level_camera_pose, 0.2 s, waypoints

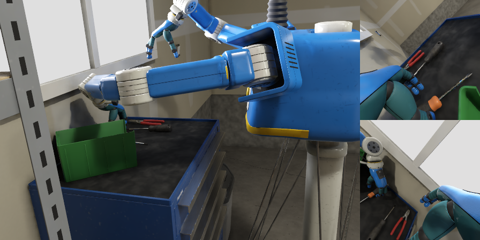R -79 142 1299, 0 100 0, -94 0 33, 96, tips 15 -12 123, 21 106 124, 4 106 125. L -267 403 1174, 0 100 0, -34 0 -94, 50, tips 15 -14 124, 21 -80 125, 4 -80 125. Camera 461, -2 31 95, 100 7 0
R480535575500600500406500533096t500500500i500500500m500500500 L433601544500600500466500406050t500500500i500500500m500500500

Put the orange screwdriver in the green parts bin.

L433607544500600500466500406052t500501500i500499500m500499500
